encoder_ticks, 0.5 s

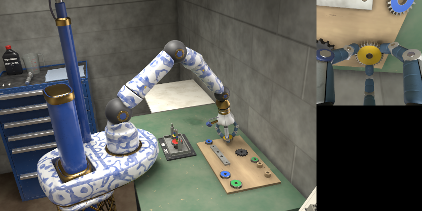R joints 5 47 -3 96 6 28 -62, 592 -68 52, 16 -1 -99, 64 76 10, 43, tips 0 -29 146, 26 15 146, -26 16 146. Torso joints 590. Base. Camera -353 -1115 891, 43 80 -42, 86 -50 -7
2109,2580,2013,3138,2118,2370,1340,43,0,-29,146,26,15,146,-26,16,146,590,0,0,2048

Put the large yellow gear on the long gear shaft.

2055,2335,2020,3477,2128,2191,1381,28,0,-15,141,7,4,138,-8,5,138,590,0,0,2048
